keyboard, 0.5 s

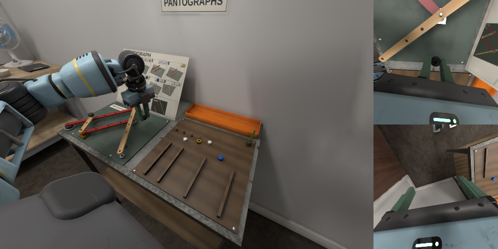R 301 185 4, 0 100 0, -83 0 57, 110. L -178 334 466, 0 100 -1, 62 1 78, 22. Base. Head 34 39. Camera 413, 0 63 78, 100 0 0

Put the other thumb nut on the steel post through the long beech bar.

L> a54 w40 q33 j1 x22
